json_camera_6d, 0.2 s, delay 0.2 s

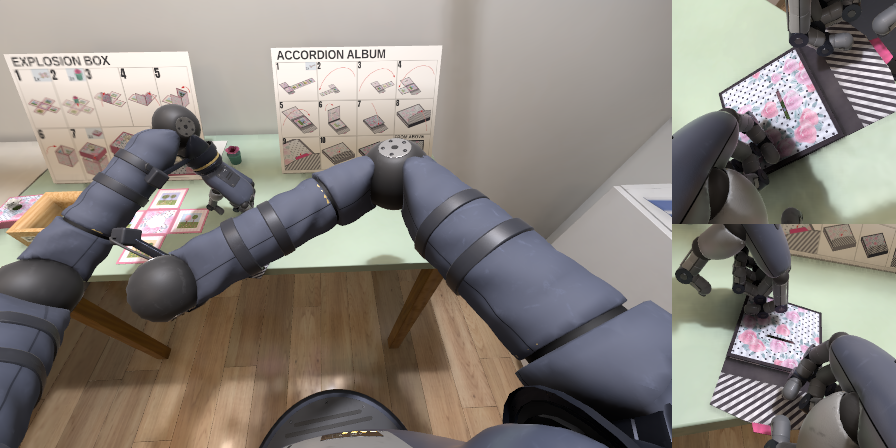R -197 86 517, -24 48 85, 51 -68 53, 6, tips 17 31 107, 18 61 108, 6 44 74, -10 40 66, -22 39 59. L -238 -14 607, -29 57 77, -94 -33 -11, 26, tips 17 -18 106, 16 -75 107, 6 -44 74, -10 -40 66, -21 -39 60. Head -10 50. Camera 470, 0 -65 -76
{"right": {"position": [-0.197, 0.086, 0.517], "rotation": [-0.828, -0.554, 0.080, 0.507, -0.682, 0.527], "gripper": 0.006, "thumb": [0.017, 0.031, 0.107], "index": [0.018, 0.061, 0.108], "middle": [0.006, 0.044, 0.074], "ring": [-0.010, 0.040, 0.066], "little": [-0.022, 0.039, 0.059]}, "left": {"position": [-0.238, -0.014, 0.607], "rotation": [-0.189, 0.754, -0.629, -0.939, -0.325, -0.108], "gripper": 0.026, "thumb": [0.017, -0.018, 0.106], "index": [0.016, -0.075, 0.107], "middle": [0.006, -0.044, 0.074], "ring": [-0.010, -0.040, 0.066], "little": [-0.021, -0.039, 0.060]}, "head": [-0.169, 0.870]}

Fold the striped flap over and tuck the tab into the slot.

{"right": {"position": [-0.206, 0.088, 0.520], "rotation": [-0.944, -0.331, 0.005, 0.267, -0.752, 0.603], "gripper": 0.005, "thumb": [0.017, 0.031, 0.107], "index": [0.017, 0.060, 0.108], "middle": [0.006, 0.043, 0.075], "ring": [-0.010, 0.040, 0.066], "little": [-0.021, 0.039, 0.059]}, "left": {"position": [-0.240, -0.009, 0.613], "rotation": [-0.188, 0.750, -0.634, -0.934, -0.336, -0.120], "gripper": 0.030, "thumb": [0.017, -0.017, 0.106], "index": [0.014, -0.082, 0.111], "middle": [0.006, -0.044, 0.074], "ring": [-0.010, -0.040, 0.066], "little": [-0.021, -0.039, 0.060]}, "head": [-0.168, 0.870]}
